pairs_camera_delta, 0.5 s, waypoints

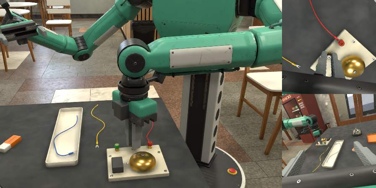R -369 -180 887, 54 40 -74, -84 32 -44, 110. L -18 115 667, -1 92 39, 62 32 -72, 11. Camera 396, 1 -92 -39

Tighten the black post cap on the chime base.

R: position x=+0 y=+0 z=+0 rotation rx=+0.0 ry=+0.0 rz=+0.1 | L: position x=+0 y=+0 z=+1 rotation rx=-0.1 ry=+0.1 rz=-0.2 grip=+13
